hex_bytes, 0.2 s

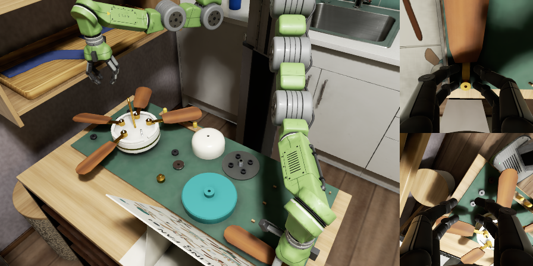R -375 613 948, 0 100 0, 100 0 0, 31, tips 19 -24 146, 18 23 147, -18 24 146, -18 -23 147. L 199 760 303, 0 100 0, 59 0 81, 25, tips 18 21 146, 18 -20 147, -18 -21 146, -18 21 147. Base. Camera 786, -2 69 72, 100 3 0

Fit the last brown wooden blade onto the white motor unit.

800800800800800800C0D800800800800800800800800800800800800800800800800800800E0E8007E08008008238018008138008007E2800800800800
